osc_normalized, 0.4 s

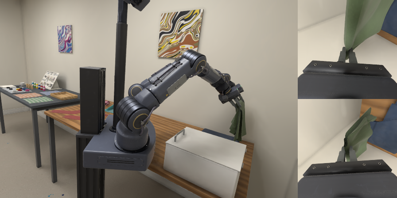R 681 131 326, 74 8 -67, -63 44 -65, 11. L 798 296 328, 74 8 -67, -63 44 -64, 9. Base. Camera 100 -821 550, 3 97 -23, 100 -2 8

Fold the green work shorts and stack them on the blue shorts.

[0.153, -0.072, -0.105, -0.052, -0.088, -0.014, 0.85, 0.168, -0.083, -0.105, -0.056, -0.094, -0.009, 0.88, 0.000, 0.000, 0.000]
